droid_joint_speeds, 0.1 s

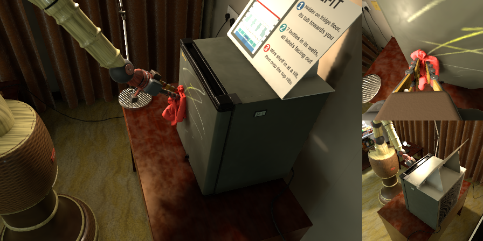R joints 3 13 27 106 -57 -23 38, 720 52 1059, 70 29 -65, 38 -93 0, 15. Torso joints 266. Base. Camera 561 -840 1780, 15 71 -69, 98 -17 5

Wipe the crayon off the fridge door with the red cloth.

[0.30, 0.13, -0.22, 0.09, -0.49, -0.14, 0.26, 0.94, 0.000, 0.000, 0.000, 0.00]
